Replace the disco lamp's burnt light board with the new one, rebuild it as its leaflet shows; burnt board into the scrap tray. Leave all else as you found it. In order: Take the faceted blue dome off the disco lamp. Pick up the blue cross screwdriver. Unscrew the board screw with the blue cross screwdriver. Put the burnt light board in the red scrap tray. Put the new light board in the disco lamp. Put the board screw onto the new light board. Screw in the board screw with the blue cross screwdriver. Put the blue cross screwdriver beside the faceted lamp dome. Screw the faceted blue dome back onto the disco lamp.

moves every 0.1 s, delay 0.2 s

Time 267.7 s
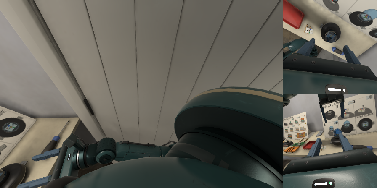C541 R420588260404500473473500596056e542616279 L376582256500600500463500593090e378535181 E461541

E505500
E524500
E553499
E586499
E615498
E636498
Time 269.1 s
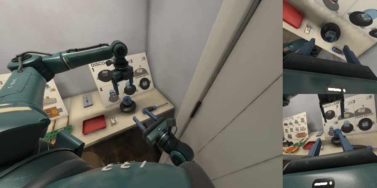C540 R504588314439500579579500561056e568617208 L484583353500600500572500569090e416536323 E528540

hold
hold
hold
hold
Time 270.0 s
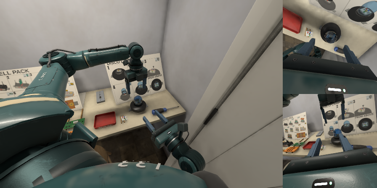C540 R512588314446500584584500554056e566617203 L496585354500600500588500547090e425536330 E533540

L501520501500544500500e500505500
L501520501500546500500e502503501
L502520501500546500500
L501522500500542500500
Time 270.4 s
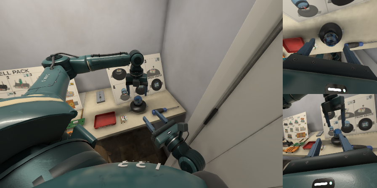C540 R512588314446500584584500554056e566617203 L497593355500600500599500486090e425539330 E533540

L500523500500538499500
L500521500500530499500
L500517500500522500500
L500513500501515500500
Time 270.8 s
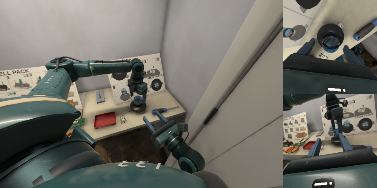C540 R512588314446500584584500554056e566617203 L497603355500600500573500431090e426542331 E533540

L500510500500510500500
L499505500500505500500
L500501500
hold
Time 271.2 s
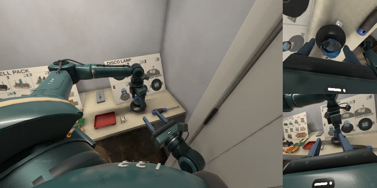C540 R512588314446500584584500554056e566617203 L497608355500600500557500418090e426545331 E533540

L500500500500500500500
hold
L500500500500500500461
L501499499
L501498498
hold
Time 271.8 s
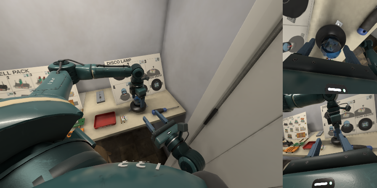C540 R512588314446500584584500554056e566617203 L497608355500600500556500417090e426545331 E533540

hold
hold
hold
L500500500500476500500e499496500
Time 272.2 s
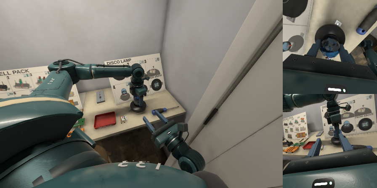C540 R512588314446500584584500554056e566617203 L497608354500600500556500417056e426545331 E533540

L500500500500452500494
L500500501500444500500
L500500501500443500500
L499500501501443500500
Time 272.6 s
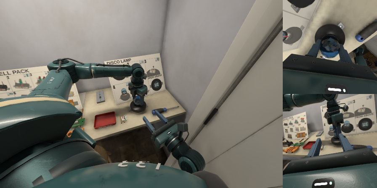C540 R512588314446500584584500554056e566617203 L497608354500600500581500441055e426544331 E533540

L499500501501443501500e500500500
L499500501500443501500
L499500501500443501500
L499500501500443501500e499498500
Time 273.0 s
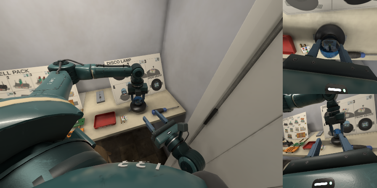C540 R512588314446500584584500554056e566617203 L497608354500600500597500523055e426545331 E533540

L499500501500442501500
L498500501500443501500
L498500500500443501500
L498500500500443501500
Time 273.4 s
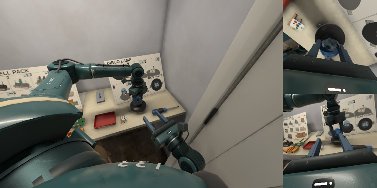C540 R512588314446500584584500554056e566617203 L498607354501600500545500589055e426544331 E533540

L498500500500443501500e500499500
L498500500499443501500
L498500500499444501500
L498500499499443501500
